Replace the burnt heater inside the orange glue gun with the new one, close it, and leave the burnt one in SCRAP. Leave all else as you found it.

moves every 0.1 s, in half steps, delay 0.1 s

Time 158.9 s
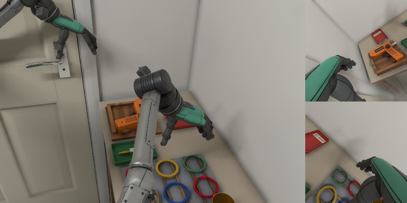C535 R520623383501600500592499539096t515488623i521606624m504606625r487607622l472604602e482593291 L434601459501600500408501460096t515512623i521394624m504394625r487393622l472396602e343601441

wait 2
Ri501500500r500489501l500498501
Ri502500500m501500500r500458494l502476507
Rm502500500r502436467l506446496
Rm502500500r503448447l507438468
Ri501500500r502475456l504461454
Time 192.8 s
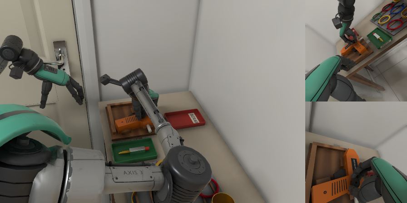C535 R490647438500600500523500597017t517532623i524563625m506564625r490540559l479539553e512606335 L425631428500600500403500474096t515512623i521394624m504394625r487393622l472396602e342640412

R503500501502394504500t497505499m500496499
R503500501502396504500i500498500r499501498l500501499
R503500501502396504500t498509497i500497499m500495498r499501499
R504498503502392504500t499514496i499495499m500493498l500501499
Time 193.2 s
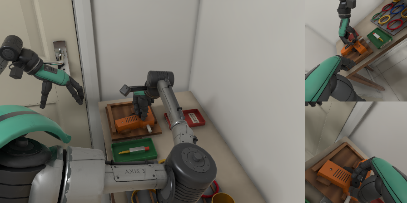C535 R490647438501600500452501588019t516530624i524563625m506565625r490542557l478541552e514603334 L425631428500600500403500474096t515512623i521394624m504394625r487393622l472396602e342640412

R502498504502390504500t499513496m500494498r500501499
R502498504502404504500t498514496i499494499m500492498
R499498503502428504500e465480570
R499496503501458502500t497513496m500493497r500501500
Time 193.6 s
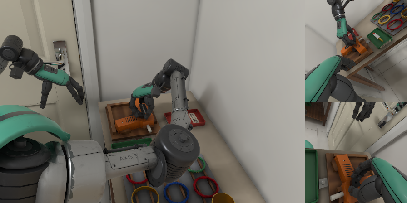C535 R491647438500600500408500538018t516531624i523563625m506564625r490542556l478541551e508603348 L425631428500600500403500474096t515512623i521394624m504394625r487393622l472396602e342640412

Rt497511497i499496499m500495498
Rt496508498i499497499m500496498
Rt496506498i500498499m500497499
Rt496505498i500499499
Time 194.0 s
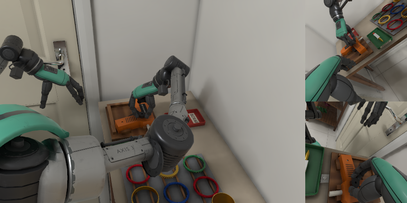C535 R491647438500600500404500527018t516530624i523563625m507565625r490543556l478541551e505601353 L425631428500600500403500474096t515512623i521394624m504394625r487393622l472396602e342640412

R499498503500508500500t498503499m500498499
R499500503500530500500t500501500i499500500m500499500
R499500503500558500500t501500500i500501500m500501500
R500500500499586498500t500499500i500502501m500502500
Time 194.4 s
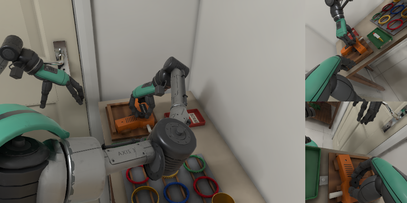C535 R491647438501600500408501539020t516529624i524564625m507565625r490543556l478541551e506601350 L425631428500600500403500474096t515512623i521394624m504394625r487393622l472396602e342640412

R499502498499602498500t500499500i500502500m500503500
R496502497500606500500t500498500i500502500m500503500
R495502498500606500500t500497500i500503500m500503500e519506447
R495502498500606500500i500503500e502528468
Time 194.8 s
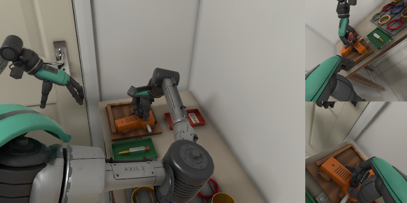C535 R491647438501600500462501593026t516527624i524567625m507568625r490543556l478541551e514603334 L425631428500600500403500474096t515512623i521394624m504394625r487393622l472396602e342640412

R498500501499608498500t500498500r500499502l501498502
R501500502499612498500i500502500m500501500
R501500502498614496500i500502500l500499502
R498500501498614496500i500501500r500500502l500500502
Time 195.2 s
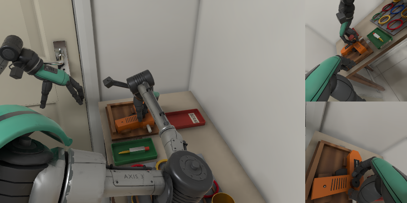C535 R490647438499600500527500596029t515525624i524569625m507570625r490542558l479540553e512608333 L425631428500600500403500474096t515512623i521394624m504394625r487393622l472396602e342640412

R498500501498614496500t500503500i500497500m500497500r500498508l500499507
R500500500498616496500t500505500i500496500m500495500
R500500500498610496500i500496500
R498500501498590496500t500501500i500499500m499500500
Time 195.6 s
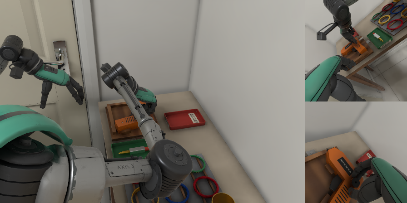C535 R490647438499600501591500541023t516529624i524566625m507566625r490540565l478539559e502613349 L425631428500600500403500474096t515512623i521394624m504394625r487393622l472396602e342640412

R497500499496560497500t501513496i499494498m499494497r500500499l501501499
R499500498497512499500t502527490i498487496m499487495r500500497l501500497
R501500497498466501500t503529488i498486496m499485494e522492476
R503500496498424501500r500500497l501500497
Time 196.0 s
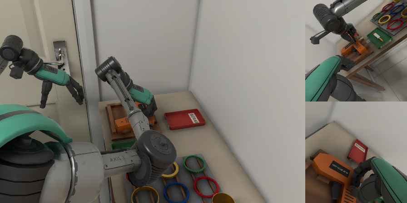C535 R490647438500600501596500528017t516532623i523563624m505565624r490540563l479539557e499614353 L425631428500600500403500474096t515512623i521394624m504394625r487393622l472396602e342640412

R501500497499400503500t502528488i498487495m500485494r500500497
R501502497499388503500l501501497e557482420
R501500497499386503500t500524491i499488496m501488495r500500497
R502500499499386503500t500520493i499491498m500490497l500500498
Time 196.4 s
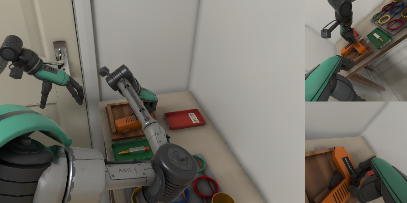C535 R490647438500600500562500579016t517532623i523563624m505564624r490540561l480539555e507612342 L425631428500600500403500474096t515512623i521394624m504394625r487393622l472396602e342640412

R502500499500386504500t499516494i499493498m500492497r500501497l500500498
R502500499502388504500t499513496i499495499m500494498
R502500499502388504500t498507498i499498499m501496499l500501498
R501500502502390504500t498506498m501497499r499501499
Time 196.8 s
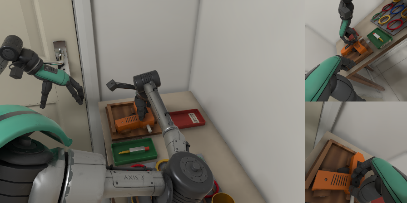C535 R490647437501600499479501598018t516531624i524563625m506565625r491541558l479540552e513607332 L425631428500600500403500474096t515512623i521394624m504394625r487393622l472396602e342640412

R501500502500390504500t498507498r499501499
R501498502500390504500t498511497i500496499m500495498l500501499
R501498502502390504500t499516495i499494499m500493498r500501499
R499496503502406504500t499519494i499492498m500491497r500502499l500501500e465478581
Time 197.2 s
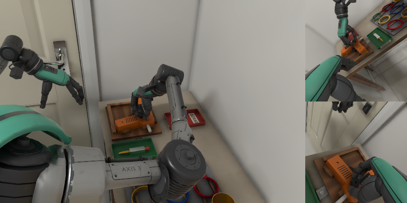C535 R491647438501600500418501557018t516531624i524563625m506565625r490542557l478541551e508606344 L425631428500600500403500474096t515512623i521394624m504394625r487393622l472396602e342640412

R499496503502430504500t499515495i499494498m500493497r500501499
R499496503501478502500t500506498i500498499m500498499r500499500
R498498501500524500500t500499500i500501500m500501500
R498500501499570498500t500499500i500502500m500502500l500499500
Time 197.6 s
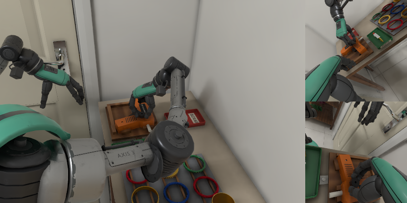C535 R491647438500600500406500535019t516530624i524563625m506565625r490542556l478542551e505604351 L425631428500600500403500474096t515512623i521394624m504394625r487393622l472396602e342640412

R498502501497598499500t500498500i500502500m500502500
R499500498499608498500t500498500i500502500m500503500
R496500497499608498500t500498500i500503500
R496500497500608500500m500502500e512512455
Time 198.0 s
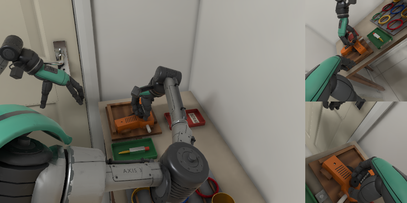C535 R491647438501600499447501585024t516527624i524566625m506567625r490541556l478541551e511606338 L425631428500600500403500474096t515512623i521394624m504394625r487393622l472396602e342640412

R497502499500610500500t500498500i500501500r500500501
R500500500501610497500t500498500m500501500r500499504l501500501
R498500501500612496500i500501500r500499503l501499505
R499500503499614498500
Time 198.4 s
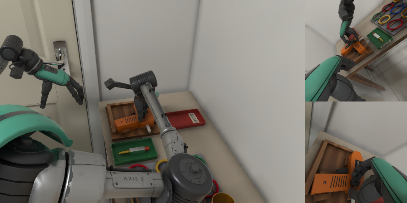C535 R490647437500600500519500598028t516525624i524568625m507569625r490541558l478540552e512609332 L425631428500600500403500474096t515512623i521394624m504394625r487393622l472396602e342640412

R499500503499616498500t499500501i500501501r500500506l500499507
R501500502498616496500t499504501i500497501m500496501r500500507
R498498501498614496500
R498498501496598497500t500504500i500495500m500495500r500500502
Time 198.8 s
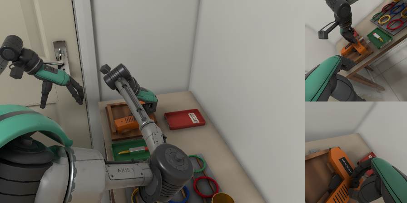C535 R490647438499600501583500556026t515526625i524568626m507567625r490540565l478539559e505614343 L425631428500600500403500474096t515512623i521394624m504394625r487393622l472396602e342640412

R497498499496576497500t501506498i499497499m500499499
R499500498496532497500t500502499m500498499e480496527
R499500498497484499500i500499500
R501500497498438501500t501503500
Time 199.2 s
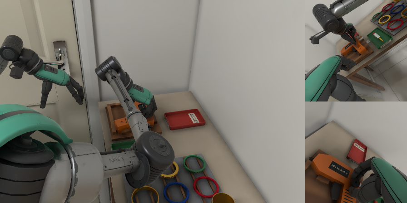C535 R490647438500600501598499519021t515529624i523564625m507566625r490540566l478539560e496615355 L425631428500600500403500474096t515512623i521394624m504394625r487393622l472396602e342640412

R501502497499408503500t501512497i500495499m499495498r500500498l501500498
R501502497499392503500t501520494i499491497m499491497r500500497e561484418
R501502497499386503500t500517494m500492497l501500497
R501500497500384504500t499513496i499493498m500493498r500500497
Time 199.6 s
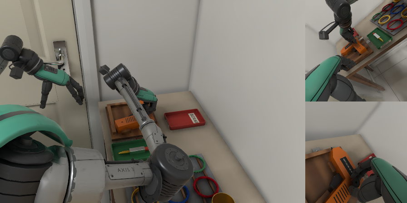C535 R490647438501600499560500580017t516531624i524563625m506565625r490540564l479539557e508612340 L425631428500600500403500474096t515512623i521394624m504394625r487393622l472396602e342640412

R501500497500386504500t499511497i499495499m500494498r500500497l501500497
R502500499502388504500t499510497m500495498r500500497
R502500499502390504500t498508498i499496499m500495499r500500497l500500498
R503500501502390504500t498507498i499497499m500496499r500500497l500500498
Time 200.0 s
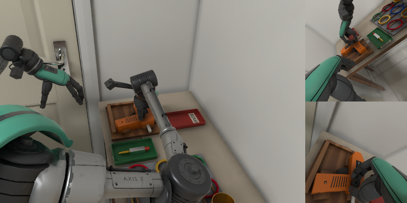C535 R490647438501600499496501600018t516531624i524563625m506565625r490540561l479539555e512609333 L425631428500600500403500474096t515512623i521394624m504394625r487393622l472396602e342640412

R503498501502390504500t498506498m500497499
R503498501502390504500t498504499i500498500m500498500r500501499l500501499
R504498503500388504500r499502500
R502496504500398504500t498506498i500497499m500497499l500501500e463476586
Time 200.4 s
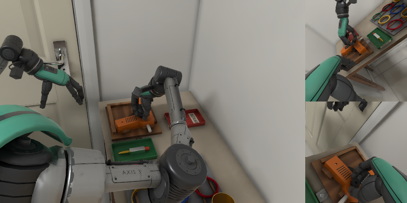C535 R491647437501600500429501570019t516530624i524563626m506565625r491540558l479540553e510608338 L425631428500600500403500474096t515512623i521394624m504394625r487393622l472396602e342640412

R500496504502418504500t497505499i499497499m500497499
R499496503t499503499i500499499m500499499
R498498501500506500500t500501500i500501500m500501500r501499500
R500500500497554499500t500499500m500502500
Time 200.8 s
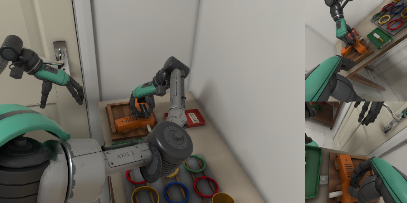C535 R491647438500600501405500533020t516529624i524563625m506565625r490541559l478541553e505604351 L425631428500600500403500474096t515512623i521394624m504394625r487393622l472396602e342640412

R500502500497588499500i500502501
R499500498499604498500t500498499i500503500m500503500
R496500497500608500500t500497500i500503500m500503500
R495500498500610500500t500496500i500504500m500504500
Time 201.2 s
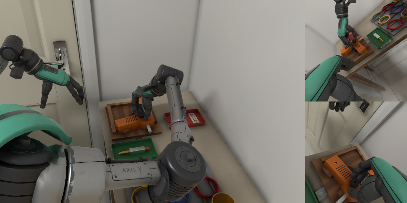C535 R491647438501600499441501580024t516527624i524566626m506567625r491540559l479541553e510607339 L425631428500600500403500474096t515512623i521394624m504394625r487393622l472396602e342640412

R496502500499612498500i500504500m500502500r499500502l500500502e503518470
R498500501501614497500r499500503l500500503
R500500500501614497500r500500504
R501500502499614498500t499500500r500500503
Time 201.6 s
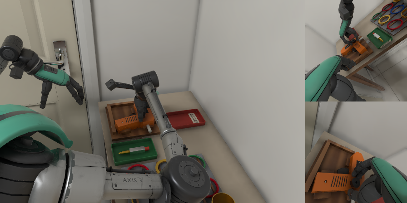C535 R490647438500600500513500599031t516524624i524570626m506570625r490540561l478540555e511610332 L425631428500600500403500474096t515512623i521394624m504394625r487393622l472396602e342640412

R499500503498614496500l500500502
R499500503498616496500t499505500i500494500m500495500r500500504l500499504
R498498501498616496500r500500503
R497498499496604497500i499494500m500495500e441506581
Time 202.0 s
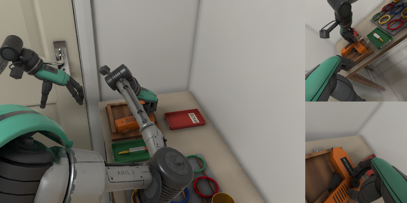C535 R490647438500600501580500561027t515526624i524568626m506568625r490540565l478540558e505615342 L425631428500600500403500474096t515512623i521394624m504394625r487393622l472396602e342640412

R497498499496584497500t500504499i499497499m500498499
R499500498496556497500t502515496i499493498m500493497r500500498l501500498
R499500498497528499500t503525491i498488496m499488495r500500497
Rt503526491i498488496m499487495l501500497
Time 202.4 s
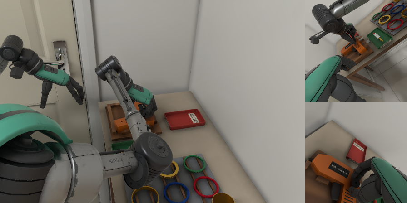C535 R490647438500600500599500512018t515531624i524562625m506565625r490540564l479540558e494616356 L425631428500600500403500474096t515512623i521394624m504394625r487393622l472396602e342640412

Rt503524491m499487495r500500497l501500497
Rt502521493i499490497m500488496r500500497
Rt502517494i499492498m500491497r500500497l500500498
Rt501514495i499494498m501492497r500500497l500500498
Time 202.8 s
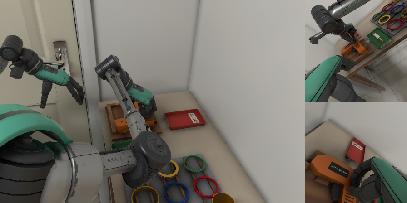C535 R490647438500600500599500512017t515531624i523562625m506565625r490540561l479540556e494616356 L425631428500600500403500474096t515512623i521394624m504394625r487393622l472396602e342640412

R499500498500490500500t501509498i499496499m500495498l500500498
R499500498500470500500t500506498i500497499m500496498r500501497l500501498
R499500498501442502500t500505499i500498500m500496499l500501498
R502502499499414503500t499503499i500499499m500498499e556492436
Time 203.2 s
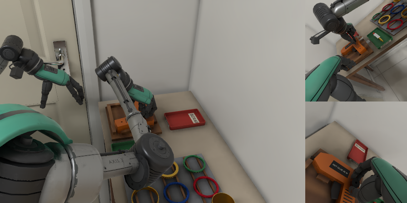C535 R490647438500600500595500532019t515530624i524563625m506565625r491541558l479540553e498616352 L425631428500600500403500474096t515512623i521394624m504394625r487393622l472396602e342640412

R502502499499396503500t499505499i500498499m500497499r499502500
R501502497501388502500
R501500497502386504500t500510497i499496499m500495498r499501500l500501500e548478424
R501502497500386504500t500516495i499493498m500493497
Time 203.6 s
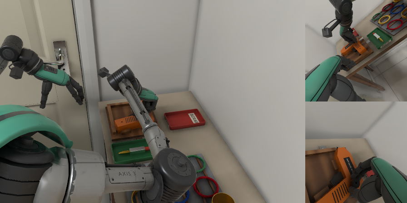C535 R490647438501600499548500588019t516530624i524563625m506564625r490542558l479541552e508613337 L425631428500600500403500474096t515512623i521394624m504394625r487393622l472396602e342640412

R502502499500388504500t500516495m500492497r500501499l500501499
R504500500502390504500t500516495i499492498
R504500500503392505500t500517495r500501499
R503500501502392504500t500516495r500500499
